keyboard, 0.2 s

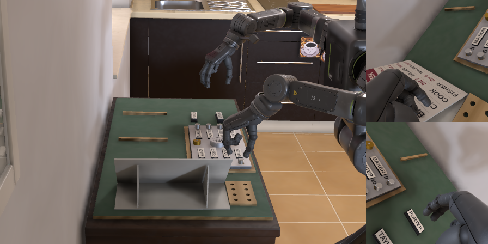R 140 659 2062, 0 100 0, -89 0 -45, 70, tips 15 5 124, 24 89 125, 6 89 125, -10 40 66, -22 39 59. L 162 658 1467, 0 100 0, 92 0 -39, 17, tips 15 -24 125, 16 -69 126, 6 -43 74, -10 -40 66, -22 -39 59. Base. Camera 804, 1 37 93, 100 -3 0

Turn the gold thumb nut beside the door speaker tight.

esc
